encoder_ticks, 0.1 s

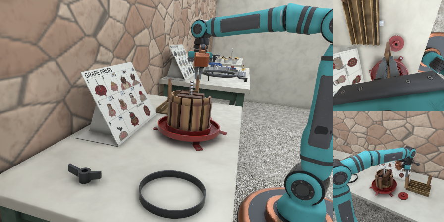R joints 29 -4 102 0 82 -129, 551 -270 219, 0 0 -100, -98 -18 0, 8. Base. Camera 465 961 418, 18 -94 -30, -98 -20 5
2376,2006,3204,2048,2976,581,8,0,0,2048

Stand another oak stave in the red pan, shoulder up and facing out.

2320,1927,3280,2052,2984,574,0,0,0,2048
